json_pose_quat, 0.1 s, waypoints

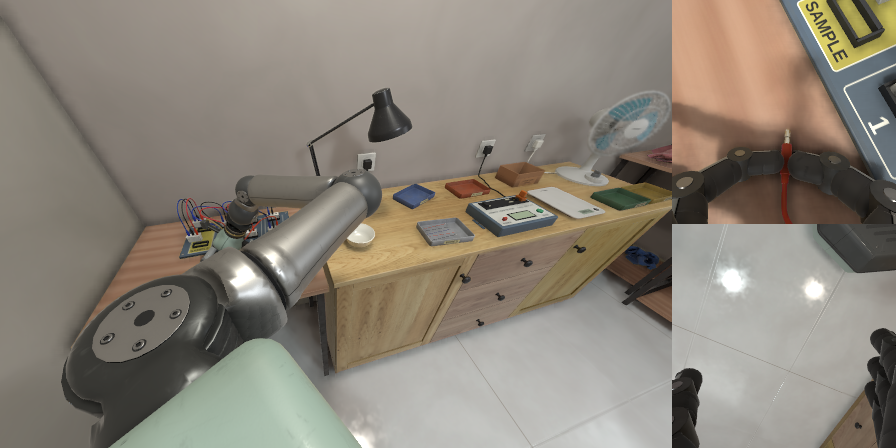R 323 -411 -5, 0 0 -100, 0 100 0, 126, tips 0 -75 145, 23 74 147, 0 74 147, -23 74 147. L 204 682 2, -38 37 -85, 83 54 -13, 2, tips 0 12 128, 23 -99 132, 0 -8 130, -23 -99 132. Base. Head 45 38. Camera 114 61 550, 55 56 -62, 71 -71 0
{"right": {"position": [0.323, -0.411, -0.005], "rotation": [0.001, 0.000, -1.000, -0.001], "gripper": 0.126, "thumb": [0.000, -0.075, 0.145], "index": [0.023, 0.074, 0.147], "middle": [0.000, 0.074, 0.147], "ring": [-0.023, 0.074, 0.147]}, "left": {"position": [0.204, 0.682, 0.002], "rotation": [0.265, -0.472, -0.838, -0.072], "gripper": 0.002, "thumb": [0.000, 0.012, 0.128], "index": [0.023, -0.099, 0.132], "middle": [0.000, -0.008, 0.130], "ring": [-0.023, -0.099, 0.132]}, "base": [0.000, 0.000, 0.000], "head": [0.786, 0.664]}

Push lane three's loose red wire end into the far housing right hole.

{"right": {"position": [0.322, -0.411, -0.005], "rotation": [0.001, 0.000, -1.000, 0.000]}, "left": {"position": [0.204, 0.682, 0.014], "rotation": [0.267, -0.475, -0.835, -0.072], "gripper": 0.000, "thumb": [0.000, 0.000, 0.120], "index": [0.023, -0.090, 0.139], "middle": [0.000, 0.011, 0.117], "ring": [-0.023, -0.091, 0.138]}, "head": [0.781, 0.664]}
